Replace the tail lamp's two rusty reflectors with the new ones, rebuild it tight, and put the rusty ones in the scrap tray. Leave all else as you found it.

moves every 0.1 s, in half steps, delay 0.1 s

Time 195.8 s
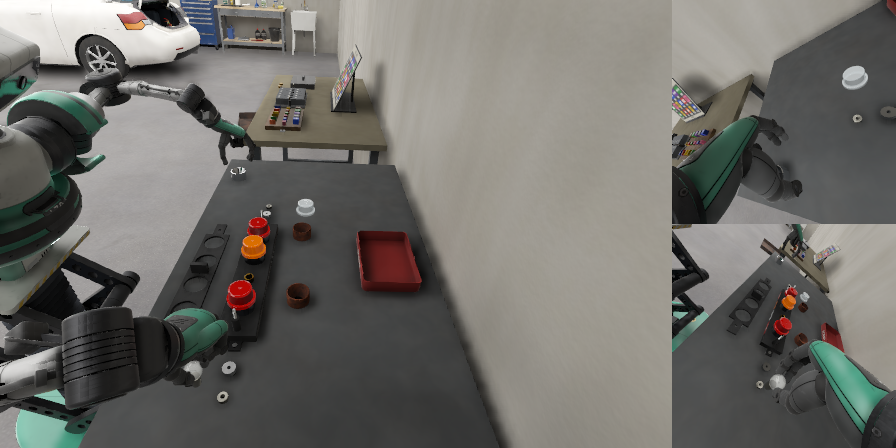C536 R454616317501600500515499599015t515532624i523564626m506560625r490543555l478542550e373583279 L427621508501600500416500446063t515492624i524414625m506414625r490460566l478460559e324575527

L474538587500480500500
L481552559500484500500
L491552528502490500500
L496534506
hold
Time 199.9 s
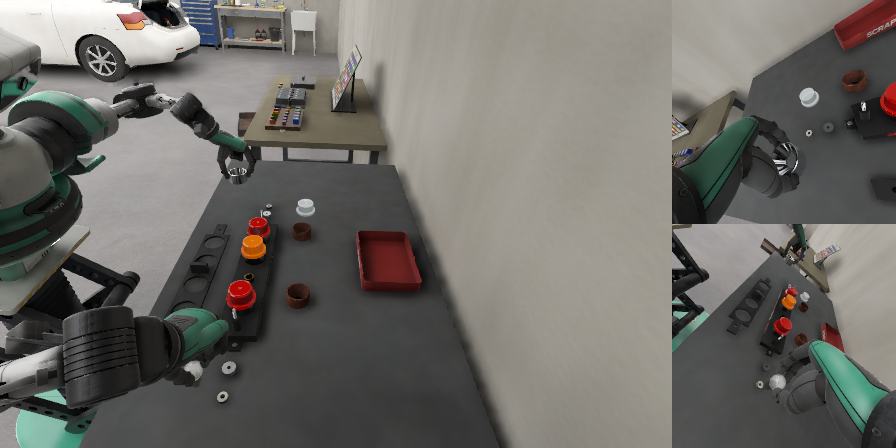C536 R454616317501600500515500599015t515532624i523564626m506560625r490543555l478542550e374583279 L436620471500600500407500463044t515482624i523424625m506423625r490458556l478458551e359588526

L529500385500520500500
L529500385498520500500
L529500383500520500500
L529500383500520498500e593516430
L529498383500522498500e584508426
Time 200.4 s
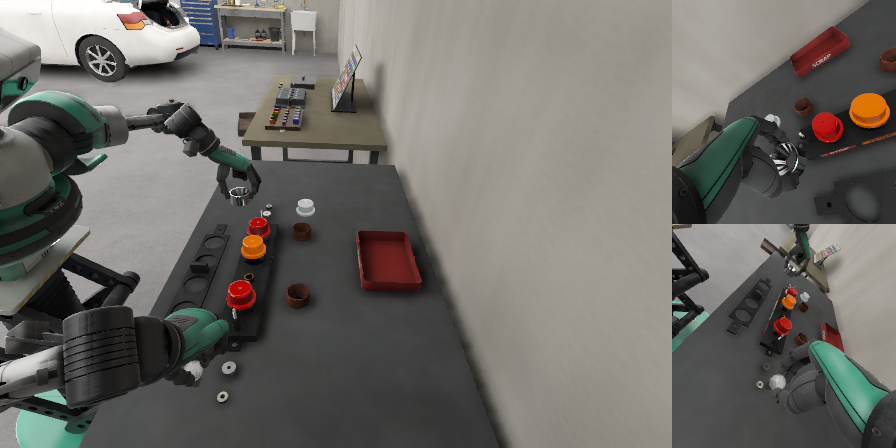C536 R454616317501600500515500599015t515532624i523564626m506560625r490543555l478542550e374583279 L444620442500600500402500479044t515482624i523424625m506423625r490458556l478458551e386596511

L529498385498522500500e576504423
L529500385498520500500e570504417
L529502385498520498500
L531498385500516498500
L529500385500510498500
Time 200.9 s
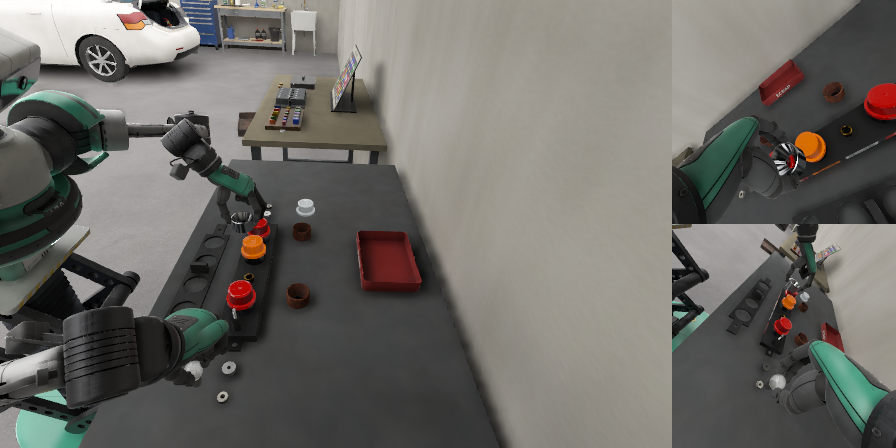C536 R454616317501600500515500599015t515532624i523564626m506560625r490543555l478542550e374583279 L451620412500600500400500496044t515482624i523424625m506423625r490458556l478458551e403596490

L529506387
L527518395498502498500e532496409
L519536431
L509548470
L502538496
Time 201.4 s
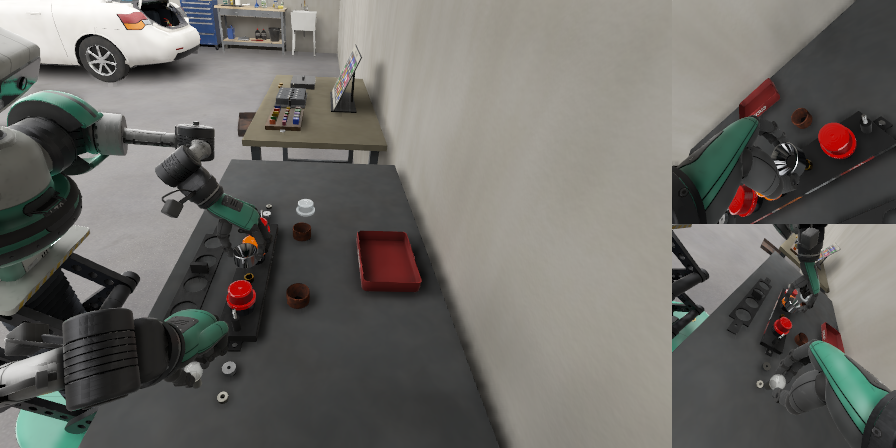C536 R454616317500600500515499599015t515532624i523564626m506560625r490543555l478542550e374583279 L457626391500600501400500499044t515482624i523424625m506423625r490458556l478458551e410597471

L498516502498500500500
L500500502
hold
L500498500
hold
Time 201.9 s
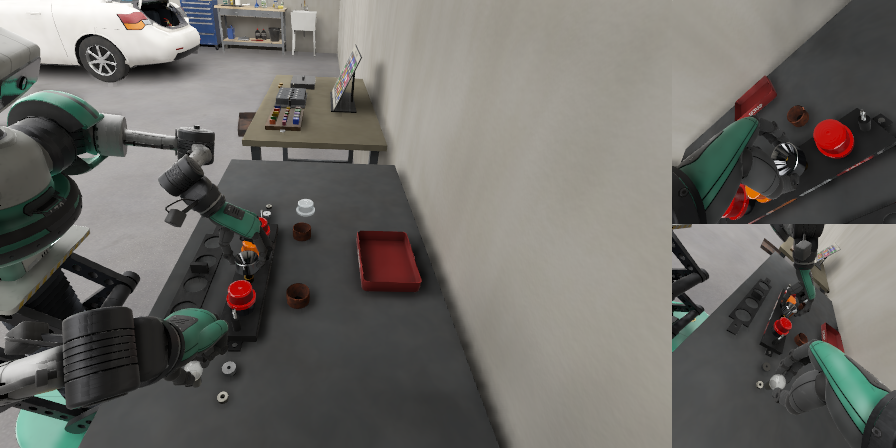C536 R454616317501600500515500599015t515532624i523564626m506560625r490543555l478542550e374583279 L457628391500600500400500499044t515482624i523424625m506423625r490458556l478458551e410599472

hold
L500516500t501471492r500499499
L500532498
L500536500
L500524500
L500518500
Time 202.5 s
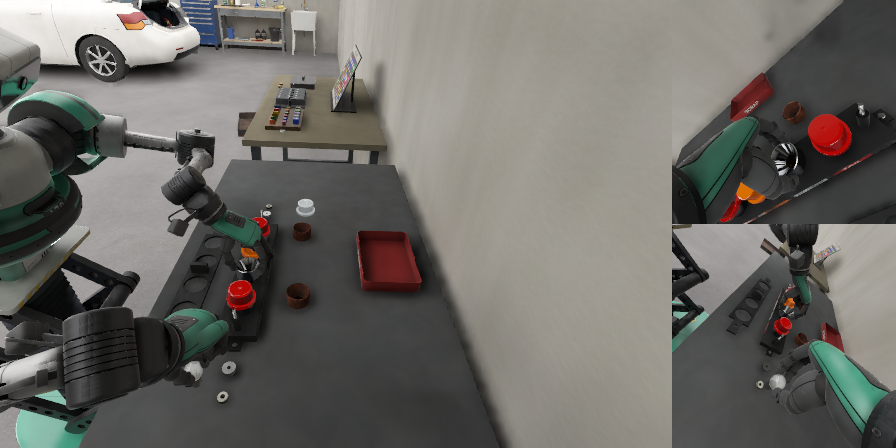C536 R454616317500600500515500599015t515532624i523564626m506560625r490543555l478542550e374583279 L457634391500600500400500499044t514482624i523424625m506423625r490457556l478458551e409601472

L500516500
L500512500
hold
hold
hold
L500508500
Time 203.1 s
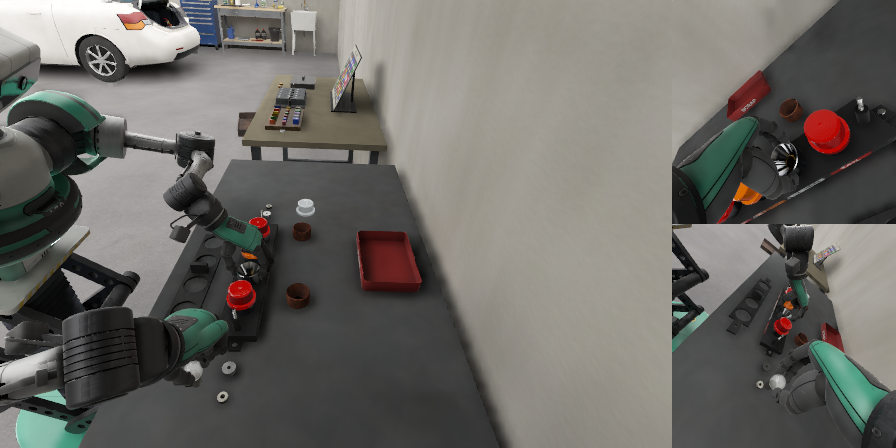C536 R454616317501600500515500599015t515532624i523564626m506560625r490543555l478542550e374583279 L457637391500600500400500499044t514482624i523424625m506423625r490457556l478458551e409603472

L500516500t501478495i499511498m500511497
Lt500492499i500504499m500504499
Lt500501500i500499500m500499500
Lt500501500i500498500
Lt500501500i500498500m500498500
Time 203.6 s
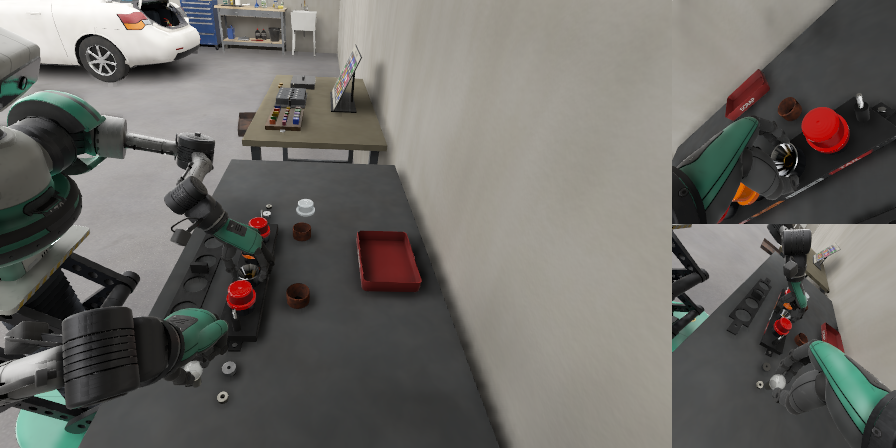C536 R454616317501600500515500599015t515532624i523564626m506560625r490543555l478542550e374583279 L457639391500600500400500499048t514485624i523422625m506421625r490457556l478458551e408604472

L498502502t500502500i500498500m500498500
Lt500506500i500495500m500494500r500501501l500501501
Lt501506500i500496500m500495500r500501502l500500503
L500498500t501503500m500498500r500502506l500501503
Lr500501504l501503504
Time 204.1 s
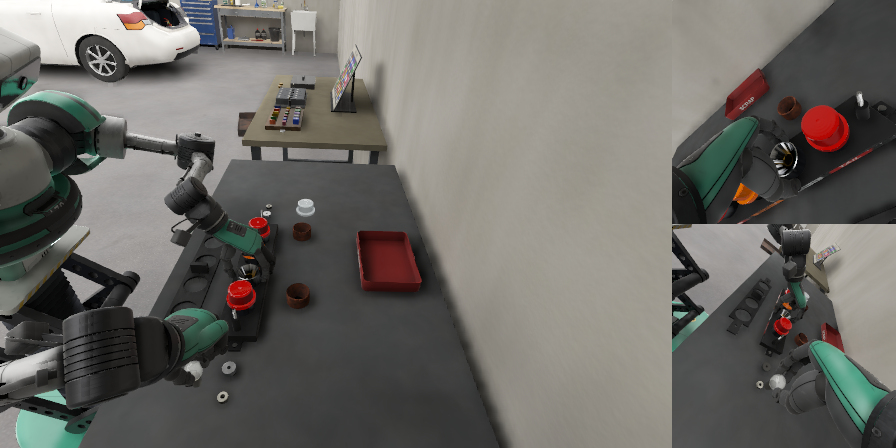C536 R454616317501600500515500599015t515532624i523564626m506560625r490543555l478542550e374583279 L457639391500600500400500499059t514490624i524417625m506416625r490459558l478459553e408604472

R500500504 L500494500l501502505
R501500522 L500478500r500502503l500500503
R502500548 L500454502r500502503l500499503e506474498
R502500576 L504426510r500501503l500500502e508462502
R501500598 L509414528e505458514
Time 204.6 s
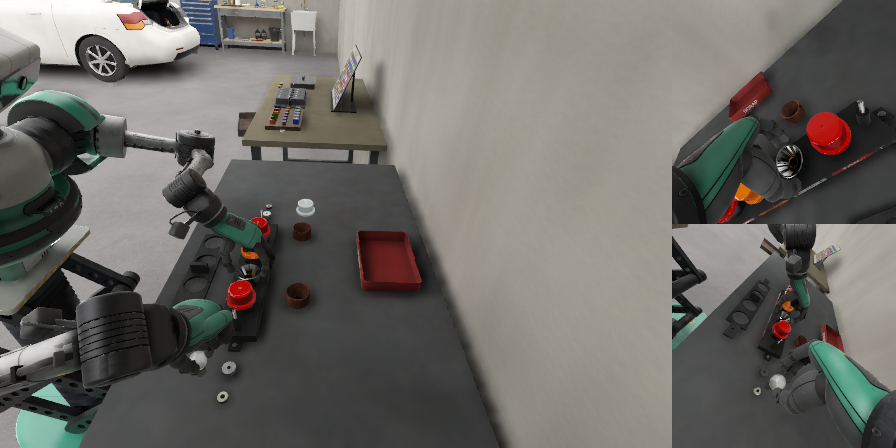C536 R454616326500600500515500599015t515532624i523564626m506560625r490543555l478542550e375583281 L457631392500600500400500499058t515490624i524417625m506417625r490461564l478460559e409599473

R503500608 L521438561r500499501
R503500612 L532470594m501500500r500499501
R503500612e541494528 L537494610r500499501
R503502610e541492530 L537498612r500500501
R503500610t502521492i498484494m500496498e544492536 L537500612
